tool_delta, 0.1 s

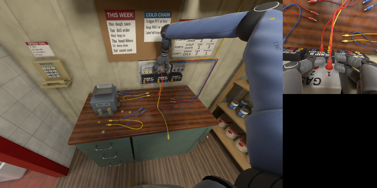R 186 450 842, -3 99 14, -99 -1 -14, 23, tips 0 -23 159, 15 21 160, -15 23 160. Base. Camera 1603, 0 65 76, 100 0 0

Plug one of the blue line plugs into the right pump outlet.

R507500485500500500499t500501500i500500500m500501500 B500500500
